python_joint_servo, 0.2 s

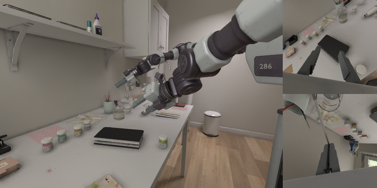R joints 92 91 -107 93 -21 -10 68, 557 -620 225, 81 -13 -57, -11 92 -38, 3. L joints 90 -1 -115 98 -13 -33 -108, 501 -255 182, 40 -73 -55, -86 -8 -51, 54. Torso joints 713. Camera 663 256 339, -30 -94 -18, -95 31 0
right.servo_j([1.612, 1.595, -1.863, 1.624, -0.358, -0.168, 1.187])
right.gripper.move(0.003)
left.servo_j([1.566, -0.014, -2.000, 1.715, -0.235, -0.569, -1.894])
left.gripper.move(0.054)
torso.move(0.713)

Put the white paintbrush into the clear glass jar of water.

right.servo_j([1.554, 1.530, -1.888, 1.469, -0.137, -0.089, 1.531])
right.gripper.move(0.000)
